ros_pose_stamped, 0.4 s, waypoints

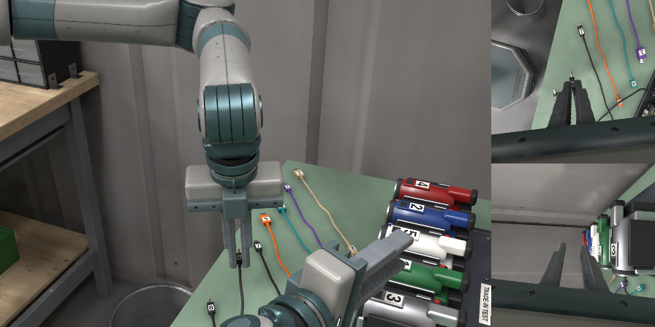R 795 242 178, 39 92 -8, -10 -4 -99, 28. L 569 268 75, -2 12 -99, 91 42 3, 8. Camera 824 -300 610, -34 79 -51, 92 39 -1
right_pose: {position: {x: 0.7947, y: 0.2417, z: 0.1779}, orientation: {x: -0.713, y: 0.173, z: -0.109, w: 0.671}}
right_gripper: {position: 0.0280}
left_pose: {position: {x: 0.5695, y: 0.2683, z: 0.0747}, orientation: {x: -0.536, y: -0.842, z: -0.047, w: 0.042}}
left_gripper: {position: 0.0080}

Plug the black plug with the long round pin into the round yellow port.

right_pose: {position: {x: 0.7948, y: 0.2419, z: 0.1778}, orientation: {x: -0.713, y: 0.173, z: -0.108, w: 0.671}}
left_pose: {position: {x: 0.6041, y: 0.2838, z: 0.0757}, orientation: {x: -0.716, y: -0.693, z: -0.062, w: -0.059}}
left_gripper: {position: 0.0000}
